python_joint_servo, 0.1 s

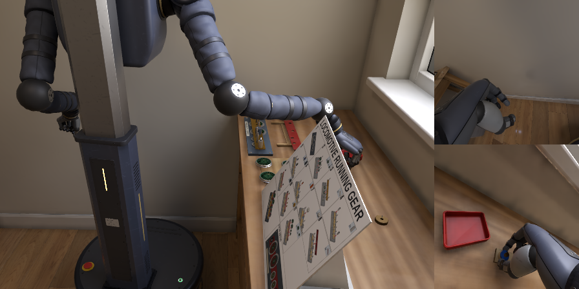R joints -43 25 57 82 19 -52 53, 38 -743 785, 0 0 -100, -10 -99 0, 8, tips 15 29 124, 16 60 125, 6 44 69, -10 40 61, -20 39 55. L joints -46 -8 11 114 -27 -39 50, 204 317 706, 0 0 -100, -70 -72 0, 10, tips 15 -29 124, 15 -64 126, 6 -44 74, -10 -40 66, -22 -39 59. Torso joints 780. Base. Camera -1017 -492 1418, 86 14 -49, 17 -99 1
right.servo_j([-0.744, 0.432, 0.994, 1.424, 0.340, -0.899, 0.921])
right.gripper.move(0.008)
right.move_thumb(0.015, 0.029, 0.124)
right.move_index(0.016, 0.060, 0.125)
right.move_middle(0.006, 0.044, 0.069)
right.move_ring(-0.010, 0.040, 0.061)
right.move_little(-0.020, 0.039, 0.055)
left.servo_j([-0.796, -0.139, 0.193, 1.989, -0.470, -0.683, 0.869])
left.gripper.move(0.010)
left.move_thumb(0.015, -0.029, 0.124)
left.move_index(0.015, -0.064, 0.126)
left.move_middle(0.006, -0.044, 0.074)
left.move_ring(-0.010, -0.040, 0.066)
left.move_little(-0.022, -0.039, 0.059)
torso.move(0.780)
base.move(0.000, 0.000, 0.000)

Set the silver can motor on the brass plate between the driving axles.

right.servo_j([-0.747, 0.432, 0.997, 1.429, 0.342, -0.904, 0.921])
right.gripper.move(0.000)
right.move_thumb(0.016, 0.044, 0.120)
right.move_index(0.018, 0.045, 0.120)
right.move_middle(0.006, 0.044, 0.066)
right.move_ring(-0.010, 0.040, 0.058)
right.move_little(-0.020, 0.039, 0.053)
left.move_index(0.015, -0.064, 0.125)
left.move_little(-0.021, -0.039, 0.059)
